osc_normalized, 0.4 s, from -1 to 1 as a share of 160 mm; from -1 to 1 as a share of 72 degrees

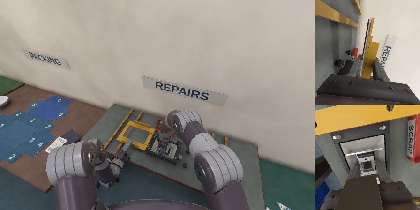R 490 -27 1019, 1 0 -100, 94 -34 1, 50. L 486 181 1074, 93 -36 -1, 1 0 100, 33. Base. Camera 27 4 1840, 72 2 -69, 3 -100 0

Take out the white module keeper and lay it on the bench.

[0.000, 0.000, 0.000, 0.000, 0.000, 0.000, 0.79, 0.000, 0.000, 0.000, 0.000, 0.000, 0.000, 1.00, 0.000, 0.000, 0.000]
